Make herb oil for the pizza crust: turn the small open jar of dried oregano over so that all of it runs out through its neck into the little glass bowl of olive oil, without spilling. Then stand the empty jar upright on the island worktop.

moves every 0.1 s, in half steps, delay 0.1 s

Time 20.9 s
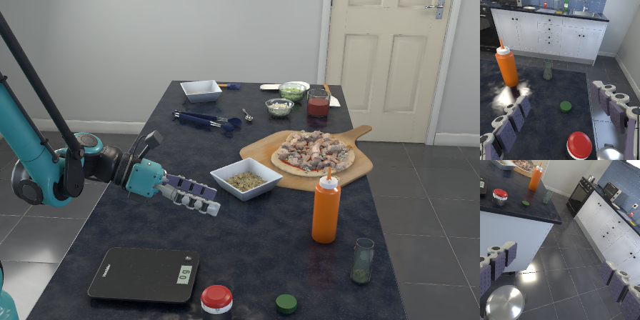C527 R486626318558537572581471450116e389531298 L490635462592538497508474404089e411537414

L614560538518518496496
L614564536516518497500
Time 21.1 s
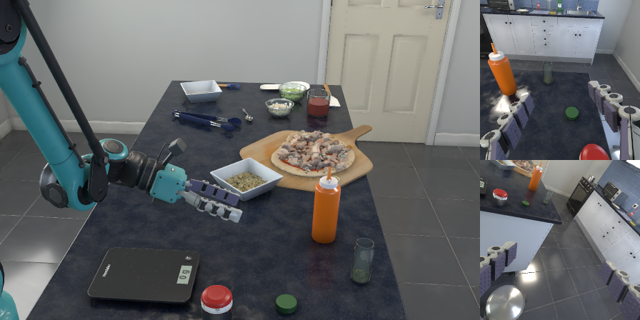C527 R486626318558537572581471450116e389531298 L500641466593537494502480402081e418542423

L614566536516520497500
L611568534516520497500
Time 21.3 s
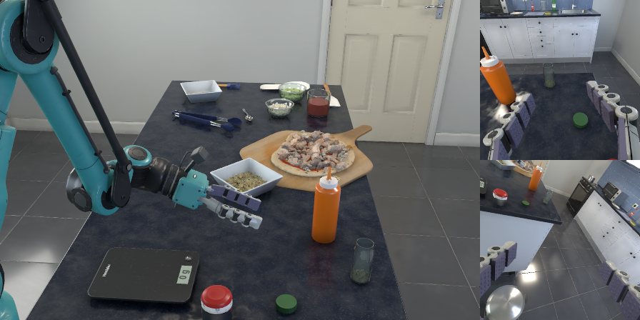C527 R486626318558537572581471450116e389531298 L511647469593536491496484401080e426548430

L611570532517518494500
L609572531517518494500
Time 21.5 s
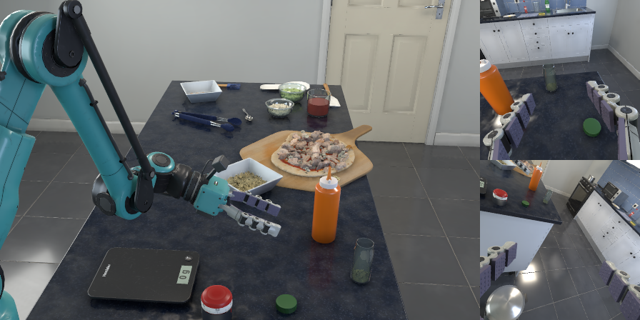C527 R486626318558537572581471450116e389531298 L521653472592536487490489401080e433555436

L608574529517518494500
L601572526513514495500
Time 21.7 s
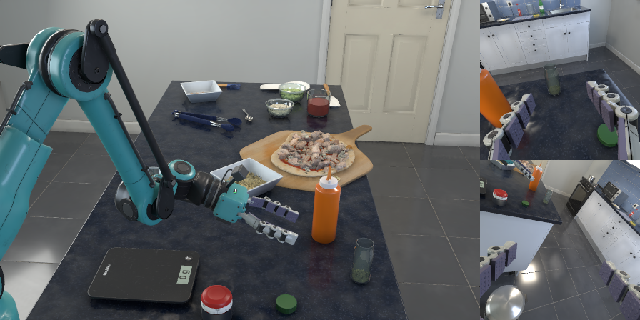C527 R486626318558537572581471450116e389531298 L528658474592535484486493401080e436559438

L592568518509510496500
L570554510
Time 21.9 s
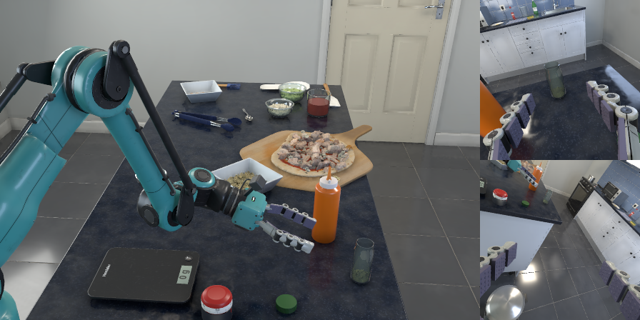C527 R486626318558537572581471450116e389531298 L537665476592534481481497402080e442568442

L547538502
L524520499
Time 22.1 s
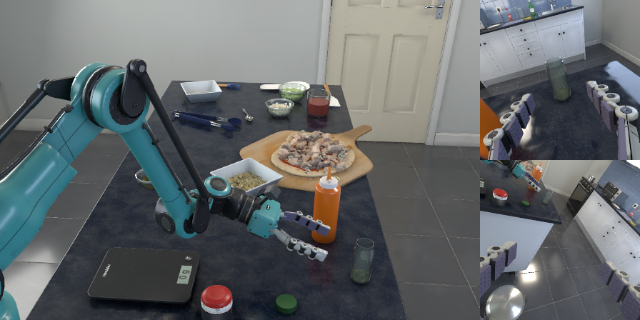C527 R486626318558537572581471450116e389531298 L546671478592534479478500402080e448576444

hold
hold
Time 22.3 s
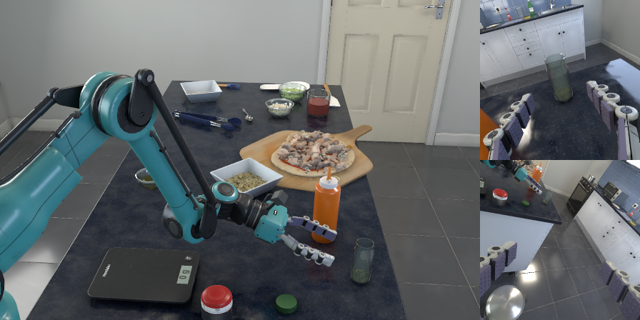C527 R486626318558537572581471450116e389531298 L548673478592534480478500402080e449578445

hold
hold
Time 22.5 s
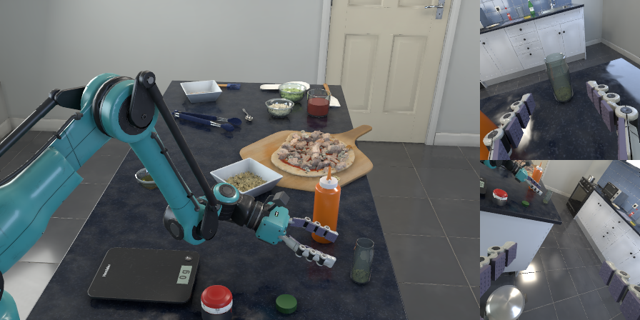C527 R486626318558537572581471450116e389531298 L548673478592534480479500402080e449578445

hold
L498494498
L496492499
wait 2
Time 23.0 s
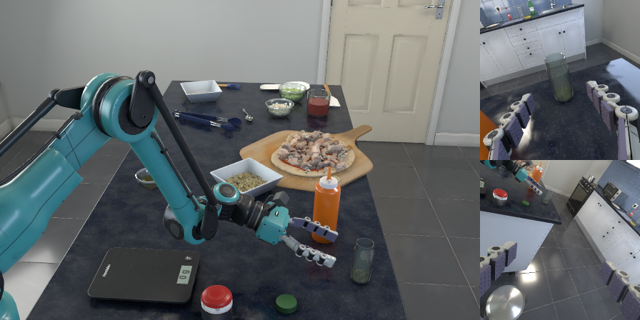C527 R486626318558537572581471450116e389531298 L548673478592534480479500402080e449577444

hold
L509502494
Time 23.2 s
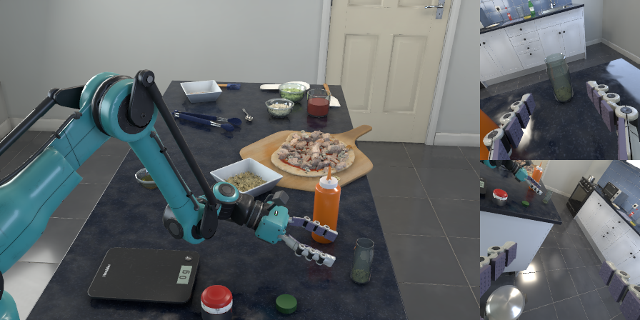C527 R486626318558537572581471450116e389531298 L548673478592534480479500402080e449577444

L521508492
L538518486502502500500
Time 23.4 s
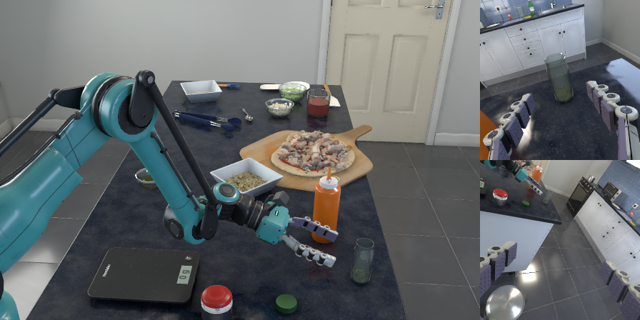C527 R486626318558537572581471450116e389531298 L549674477592534480479500402080e450578444

L550524485
L556526482
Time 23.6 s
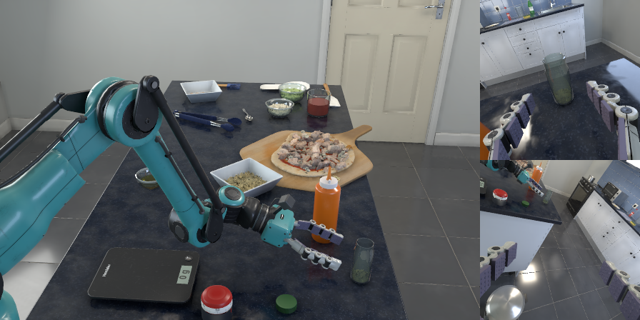C527 R486626318558537572581471450116e389531298 L553676476592534479478500402080e453581444

L556524484500500502500
L552518483
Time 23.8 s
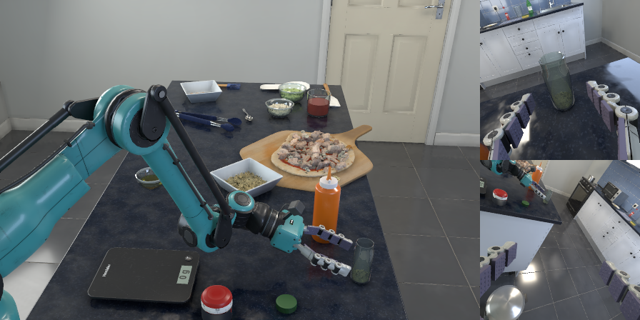C527 R486626318558537572581471450116e389531298 L557678475592534479478500403080e454583444

L546514486
L538510488
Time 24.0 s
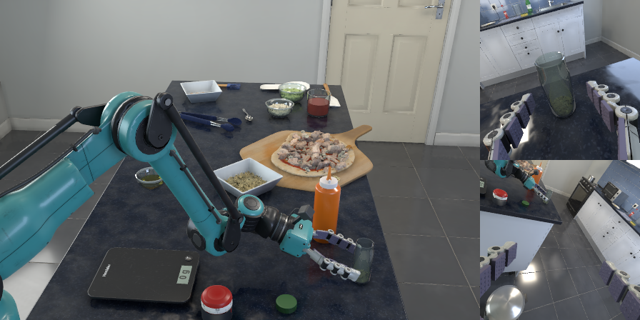C527 R486626318558537572581471450116e389531298 L563680474591535479478500403080e458586442

L531508492
L523502493
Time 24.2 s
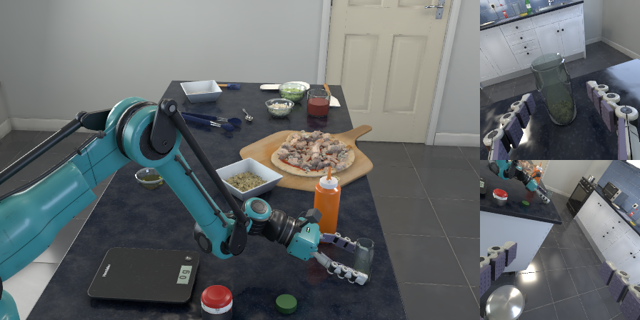C527 R486626318558537572581471450116e389531298 L566682473591535479478500403080e459588442

L515500495
hold
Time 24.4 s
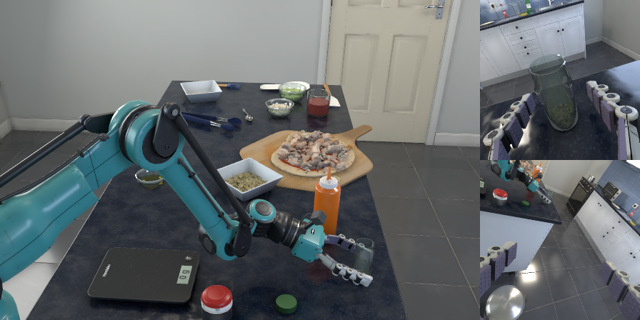C527 R486626318558537572581471450116e389531298 L568682473591535479478500403080e460589441

hold
L498496498
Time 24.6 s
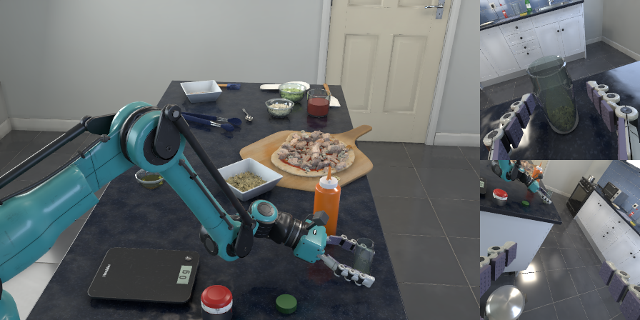C527 R486626318558537572581471450116e389531298 L569682473591535479478500402080e460589441

L498496498500500500460
L498496498500500500460
L498496498500500500460
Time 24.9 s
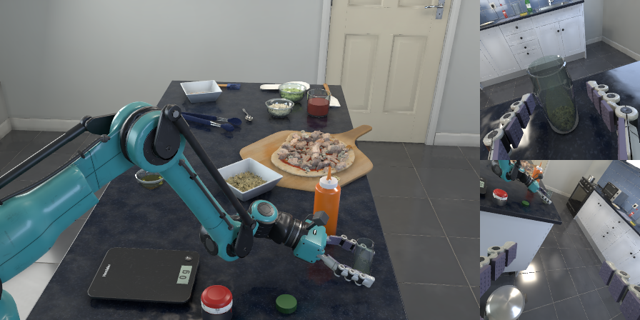C527 R486626318558537572581471450116e389531298 L569682473591535479478500402074e460589441

L498496498500500498460
L498494498500500498460
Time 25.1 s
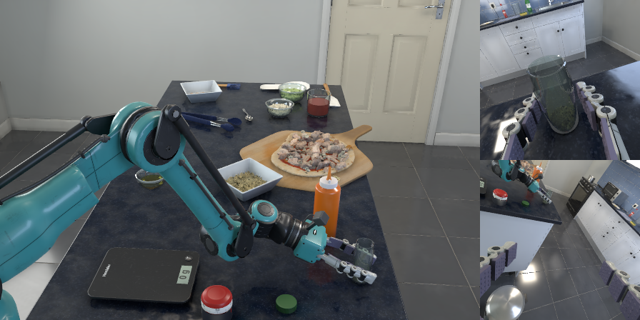C527 R486626318558537572581471450116e389531298 L569682473591535479478500402039e460589441

hold
hold
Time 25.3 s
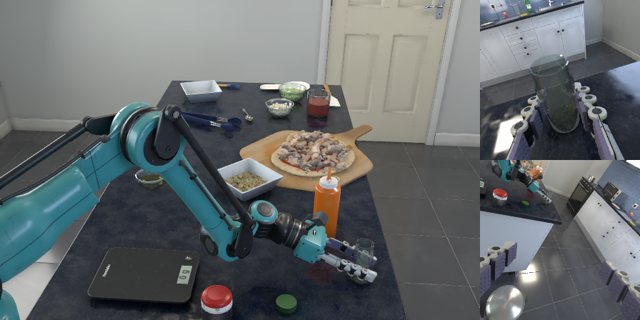C527 R486626318558537572581471450116e389531298 L569682473592534479478500402039e460589441

hold
hold
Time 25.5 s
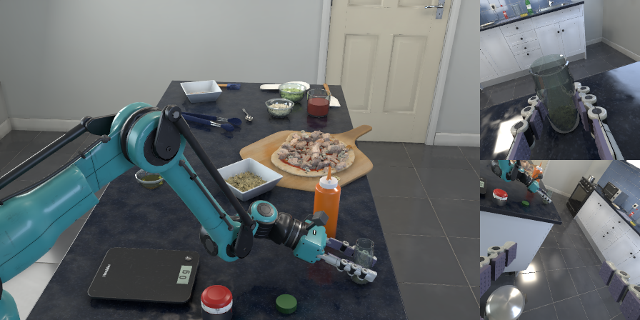C527 R486626318558537572581471450116e389531298 L569682473592534479478500402039e460589441

L497488496
L495478497
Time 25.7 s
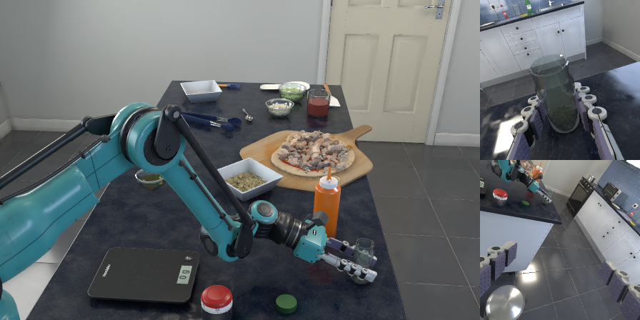C527 R486626318558537572581471450116e389531298 L569682473592534479478500402039e460589441

L493456495
L485436495
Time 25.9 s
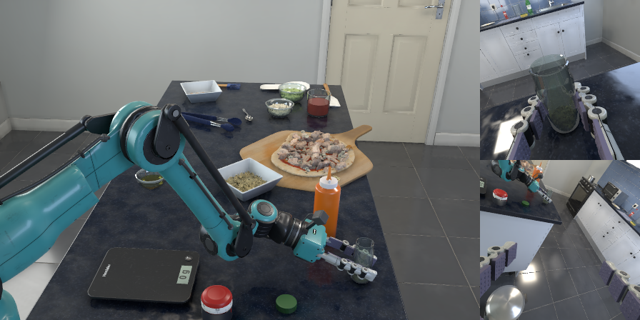C527 R486626318558537572581471450116e389531298 L568681473592534479478500402039e460588441

L462414494502496500500
L435404493502494500500
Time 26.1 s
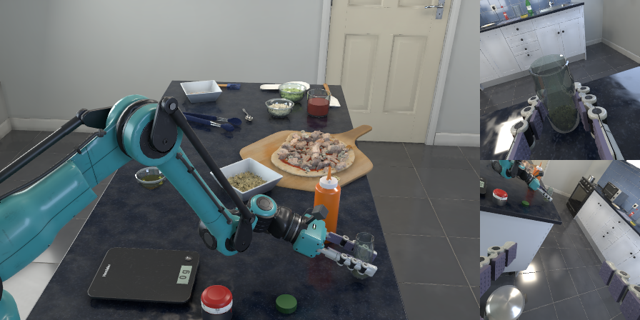C527 R486626318558537572581471450116e389531298 L567675472592534479478500402039e457581439

L406408499500490500500
L387422509500488500500
